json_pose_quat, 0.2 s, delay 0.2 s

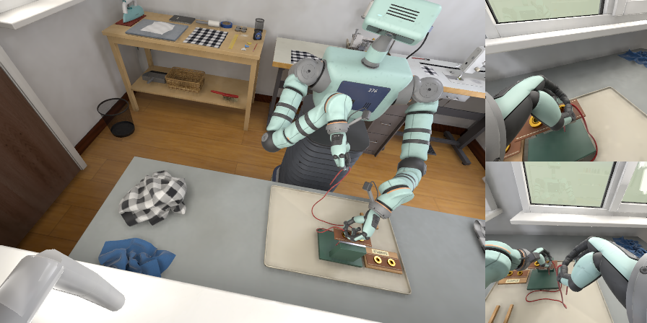R 475 -81 1051, 27 59 -76, 91 -42 0, 0, tips 14 33 91, 16 44 92, 6 38 53. L 615 -44 897, 2 -64 -77, -100 -3 0, 0, tips 15 -32 91, 16 -43 92, 5 -38 53. Base. Camera 959 -380 1558, -65 -4 -76, -16 98 9
{"right": {"position": [0.475, -0.081, 1.051], "rotation": [0.186, -0.790, -0.506, -0.291], "gripper": 0.000, "thumb": [0.014, 0.033, 0.091], "index": [0.016, 0.044, 0.092], "middle": [0.006, 0.038, 0.053]}, "left": {"position": [0.615, -0.044, 0.897], "rotation": [0.237, 0.676, -0.654, 0.243], "gripper": 0.000, "thumb": [0.015, -0.032, 0.091], "index": [0.016, -0.043, 0.092], "middle": [0.005, -0.038, 0.053]}, "base": [0.000, 0.000, 0.000]}

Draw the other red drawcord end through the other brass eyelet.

{"right": {"thumb": [0.017, 0.043, 0.086], "index": [0.018, 0.035, 0.086], "middle": [0.006, 0.037, 0.053]}, "left": {"position": [0.615, -0.044, 0.893], "rotation": [0.236, 0.676, -0.654, 0.243], "thumb": [0.016, -0.042, 0.085], "index": [0.018, -0.035, 0.086]}}
